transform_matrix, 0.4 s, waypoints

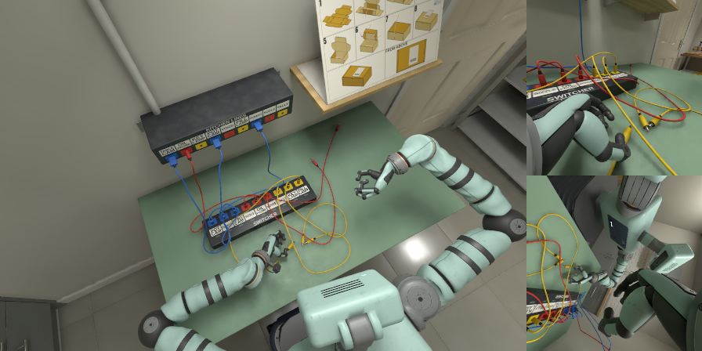R 464 -250 1076, 55 67 -50, -77 64 0, 13, tips 14 21 90, 15 57 92, 5 37 62. L 436 -16 838, -24 -70 -67, -95 32 0, 15, tips 14 -20 91, 14 -59 92, 5 -37 63. Base. Camera 256 128 1806, 43 -17 -88, -43 -90 -3
right matrix: -0.321 -0.769 0.552 0.464 -0.386 0.639 0.666 -0.250 -0.865 0.001 -0.502 1.076; gripper: 0.013; thumb: 0.014 0.021 0.090; index: 0.015 0.057 0.092; middle: 0.005 0.037 0.062
left matrix: -0.214 -0.946 -0.243 0.436 -0.634 0.324 -0.702 -0.016 0.743 0.003 -0.669 0.838; gripper: 0.015; thumb: 0.014 -0.020 0.091; index: 0.014 -0.059 0.092; middle: 0.005 -0.037 0.063
base: 0.000 0.000 0.000

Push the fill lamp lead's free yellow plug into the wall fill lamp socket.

right matrix: -0.321 -0.770 0.552 0.464 -0.386 0.639 0.666 -0.250 -0.865 0.001 -0.502 1.076; thumb: 0.015 0.022 0.090; index: 0.015 0.058 0.092
left matrix: -0.206 -0.951 -0.232 0.429 -0.638 0.310 -0.704 -0.036 0.742 0.003 -0.671 0.812; gripper: 0.016; thumb: 0.014 -0.019 0.090; index: 0.014 -0.060 0.092
